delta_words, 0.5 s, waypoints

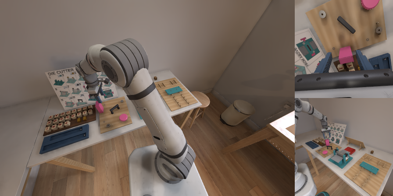R -318 504 448, 1 100 0, 8 0 -100, 60. Base. Camera 657, 0 75 66, 100 0 0

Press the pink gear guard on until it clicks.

R left 41 down 18 near 7 ccw 9
